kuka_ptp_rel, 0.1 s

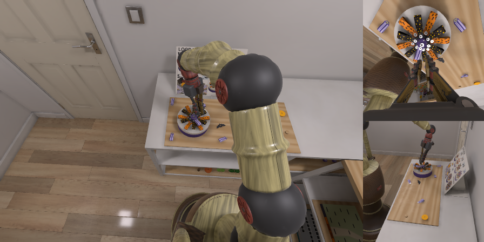R joints -36 27 18 82 -10 73 150, 510 290 158, -18 -33 -93, 94 -34 -6, 9. Torso joints 176. Base. Camera 39 219 850, 48 17 -86, 34 -94 0

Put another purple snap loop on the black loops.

PTP_REL {A1 1.47, A2 0.38, A3 -0.47, A4 -1.15, A5 0.97, A6 -1.61, A7 -8.45}
GRIP(32.0)
